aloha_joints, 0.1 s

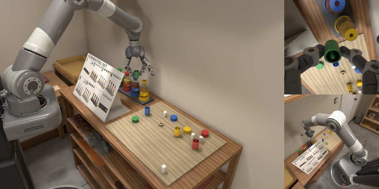R joints -29 39 -7 84 -15 65 18, 642 252 216, 4 -1 -100, 97 -23 4, 24, tips 0 -24 175, 30 94 176, 0 24 177, -30 97 176. Torso joints 810. Base. Camera 140 -897 796, 37 78 -50, 91 -42 1
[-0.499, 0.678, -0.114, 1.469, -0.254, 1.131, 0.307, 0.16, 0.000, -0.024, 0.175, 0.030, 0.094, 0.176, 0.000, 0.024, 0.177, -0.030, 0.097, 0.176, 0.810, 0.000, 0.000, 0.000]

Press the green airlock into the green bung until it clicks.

[-0.566, 0.717, -0.110, 1.389, -0.271, 1.182, 0.365, 0.06, 0.000, 0.003, 0.163, 0.030, 0.095, 0.176, 0.000, -0.021, 0.154, -0.030, 0.095, 0.177, 0.810, 0.000, 0.000, 0.000]
